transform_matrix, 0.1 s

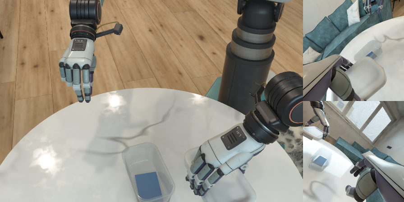R 531 -282 608, 31 18 -93, 85 39 36, 34, tips 15 23 122, 24 73 123, 7 72 123, -9 31 79, -18 32 70. L 584 78 570, 0 0 -100, -67 74 0, 93, tips 15 10 121, 21 -99 120, 4 -96 124, -13 -95 120, -28 -93 102. Camera 996 154 1097, -68 -37 -64, -48 88 0
right matrix: -0.432 0.847 0.311 0.531 0.902 0.394 0.178 -0.282 0.028 0.358 -0.933 0.608; gripper: 0.034; thumb: 0.015 0.023 0.122; index: 0.024 0.073 0.123; middle: 0.007 0.072 0.123; ring: -0.009 0.031 0.079; little: -0.018 0.032 0.070
left matrix: -0.743 -0.670 -0.002 0.584 -0.670 0.743 -0.002 0.078 0.002 0.000 -1.000 0.570; gripper: 0.093; thumb: 0.015 0.010 0.121; index: 0.021 -0.099 0.120; middle: 0.004 -0.096 0.124; ring: -0.013 -0.095 0.120; little: -0.028 -0.093 0.102

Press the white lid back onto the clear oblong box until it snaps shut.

right matrix: -0.423 0.852 0.308 0.530 0.906 0.388 0.171 -0.287 0.027 0.351 -0.936 0.609; thumb: 0.015 0.024 0.122; index: 0.024 0.073 0.122; ring: -0.009 0.031 0.078
left matrix: -0.743 -0.669 0.000 0.584 -0.669 0.743 -0.002 0.076 0.001 -0.002 -1.000 0.570; gripper: 0.078; thumb: 0.013 -0.025 0.122; index: 0.021 -0.088 0.122; middle: 0.005 -0.081 0.124; ring: -0.012 -0.086 0.121
